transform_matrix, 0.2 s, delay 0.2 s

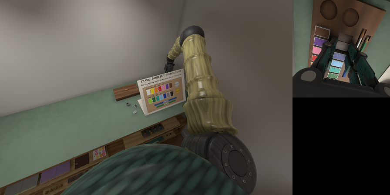R 776 -771 39, -1 1 -100, -99 17 1, 29. Base. Head -33 48. Camera 116 -45 726, 56 -37 -74, -55 -83 0
matrix: -0.169 -0.986 -0.008 0.776 -0.986 0.169 0.006 -0.771 -0.005 0.008 -1.000 0.039; gripper: 0.029
base: 0.000 0.000 0.000
head: -0.584 0.832

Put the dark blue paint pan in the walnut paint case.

matrix: -0.169 -0.986 -0.004 0.776 -0.986 0.169 0.003 -0.771 -0.002 0.004 -1.000 0.038; gripper: 0.044
